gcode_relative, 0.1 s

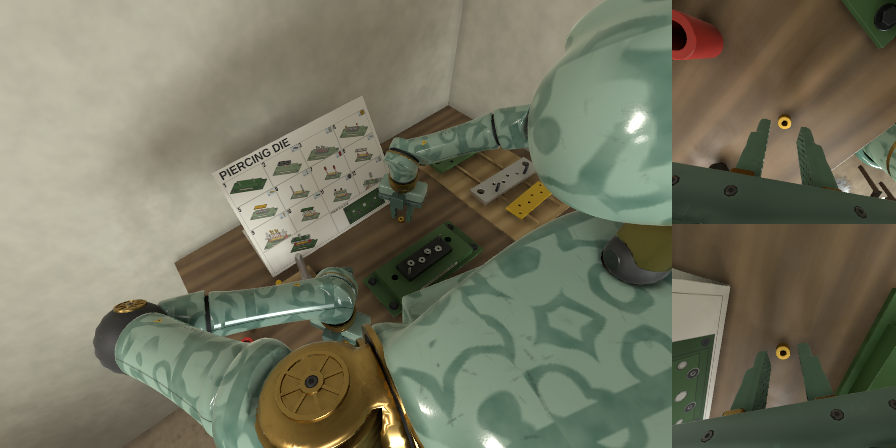R 520 -69 21, 0 0 -100, -71 -71 0, 30. L 258 192 35, 0 0 -100, -71 -71 0, 30. Base. Camera -12 215 779, 60 -12 -79, -33 -94 -12

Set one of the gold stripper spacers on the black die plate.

T1 G91 G1 X-0.5 Y-0.7 Z-4.7
